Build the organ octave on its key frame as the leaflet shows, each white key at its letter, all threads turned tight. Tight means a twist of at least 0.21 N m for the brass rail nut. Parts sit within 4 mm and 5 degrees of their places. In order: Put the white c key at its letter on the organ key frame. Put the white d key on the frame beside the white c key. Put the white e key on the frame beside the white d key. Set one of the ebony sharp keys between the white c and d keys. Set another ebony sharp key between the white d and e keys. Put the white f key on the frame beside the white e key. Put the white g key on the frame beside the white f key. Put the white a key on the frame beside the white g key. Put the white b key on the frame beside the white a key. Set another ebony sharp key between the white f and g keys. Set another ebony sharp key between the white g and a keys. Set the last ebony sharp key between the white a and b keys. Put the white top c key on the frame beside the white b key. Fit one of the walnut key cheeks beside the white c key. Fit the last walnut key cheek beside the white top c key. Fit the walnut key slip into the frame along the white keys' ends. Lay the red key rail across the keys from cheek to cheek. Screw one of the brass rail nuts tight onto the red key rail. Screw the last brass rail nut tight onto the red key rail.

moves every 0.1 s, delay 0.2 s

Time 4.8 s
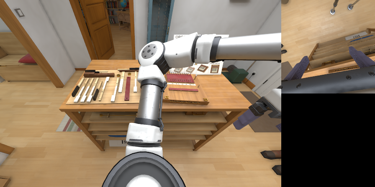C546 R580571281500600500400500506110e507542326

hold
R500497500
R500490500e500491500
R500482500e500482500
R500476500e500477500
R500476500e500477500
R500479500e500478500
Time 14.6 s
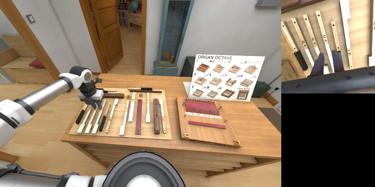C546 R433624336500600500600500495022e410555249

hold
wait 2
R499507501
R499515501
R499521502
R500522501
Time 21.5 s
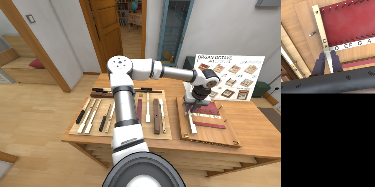C546 R566626334501600499599499486018e476555329

R453487501500499500500e455496482
R443495502e446502477
R439498502500499500500e444504472
R438500502e446505468
R438500501500499501500
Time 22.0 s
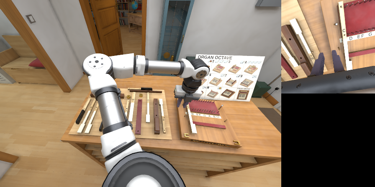C546 R548614334501600500599499487022e458551321

R438501502500498501500
R438500502
R438500502500499500500
R438500502
R439500502500499500500
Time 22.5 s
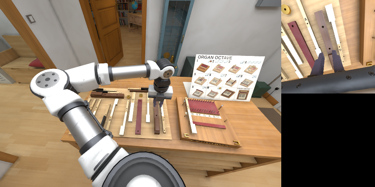C546 R515614335501600500599499489022e431553301

R439500502e472511453
R438500502500498501500e476514455
R438500502e481511457
R438500502
R438500502500499500500
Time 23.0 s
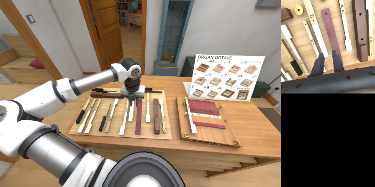C546 R486614336501600501600499491022e414559276

R438500502
R438501502500499501500
R438501502500499501500
R439500502500498501500
R440502502
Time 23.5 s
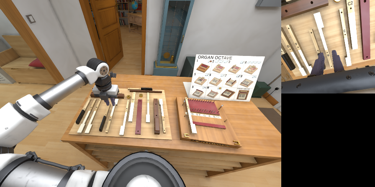C546 R450614337501600501600499493022e409564256

R443506502
R450515502500499500500
R461522502
R477526501
R490524501
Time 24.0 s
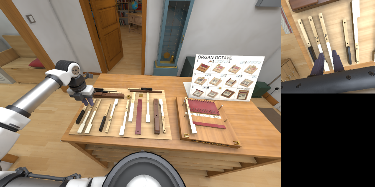C546 R423616337501600501600499495022e407567248

R497514501
R500505501
R500500500
hold
hold
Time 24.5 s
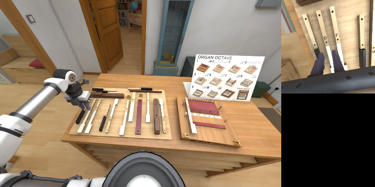C546 R414626338501600501600499495022e407572247

hold
R500507500
R501515501500499500500e499512500
R501521501
R501522501
R500520500
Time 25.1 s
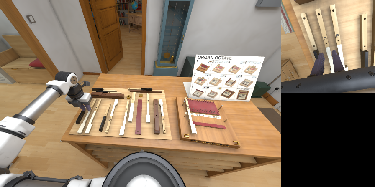C546 R414631338501600501600499496022e406575247

R500515500500500500478
R500508500
hold
hold
hold
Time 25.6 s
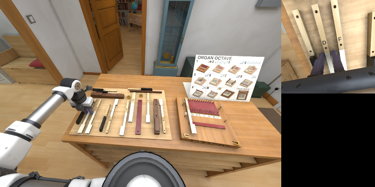C546 R414639338501600500600500496020e406579248

hold
R500498500
R500489500
R500477500
R501467499
R503463499
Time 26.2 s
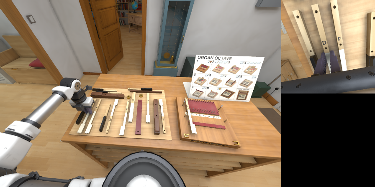C546 R414637338501600501600499496011e406579247

R513462499
R527465500
R543476499500501500500
R555488498
R562496497499501500500
